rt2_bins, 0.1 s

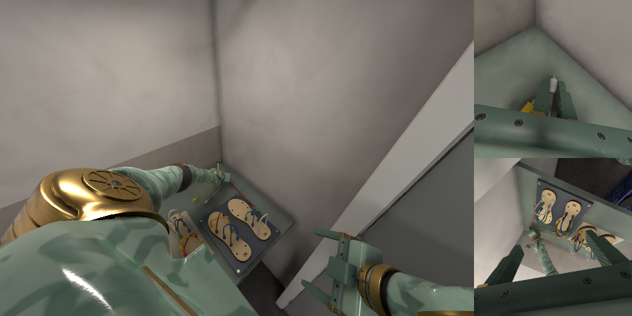R 309 36 306, 18 63 -76, -83 -32 -46, 100. L 516 603 11, 63 39 -67, 53 -85 0, 11. Base. Head 46 39. Camera 90 60 706, 54 56 -63, 72 -70 0

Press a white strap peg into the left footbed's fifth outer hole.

0 128 128 128 128 128 128 23 128 128 130 128 128 128 255 128 128 128 128 128
